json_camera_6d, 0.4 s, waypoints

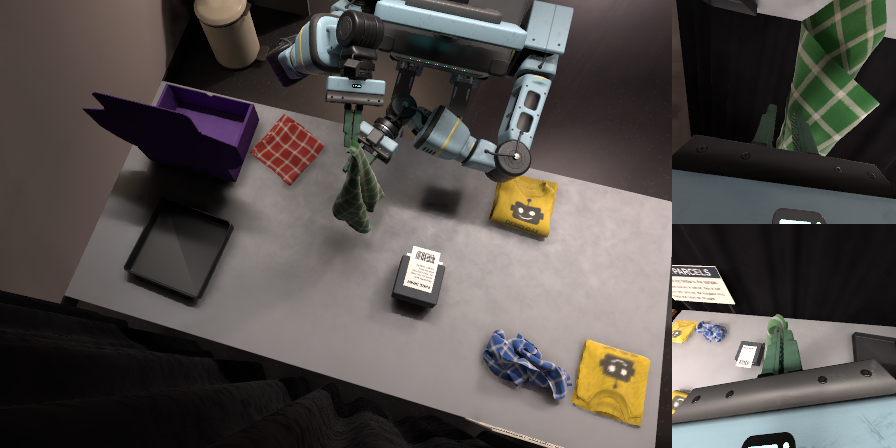R 29 -166 950, -8 97 22, -99 -6 -10, 3. L 40 -133 1192, -61 77 -15, 79 59 -19, 22. Base. Camera 2142, -4 -30 -95
{"right": {"position": [0.029, -0.166, 0.950], "rotation": [0.085, 0.224, -0.971, -0.993, -0.058, -0.101], "gripper": 0.003}, "left": {"position": [0.040, -0.133, 1.192], "rotation": [0.059, 0.236, 0.970, 0.787, 0.587, -0.191], "gripper": 0.022}, "base": [0.000, 0.000, 0.000]}

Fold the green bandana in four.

{"right": {"position": [0.030, -0.165, 0.951], "rotation": [0.100, 0.223, -0.970, -0.991, -0.061, -0.116], "gripper": 0.006}, "left": {"position": [0.037, -0.130, 1.192], "rotation": [0.067, 0.237, 0.969, 0.785, 0.587, -0.198], "gripper": 0.022}, "base": [0.001, 0.000, 0.000]}
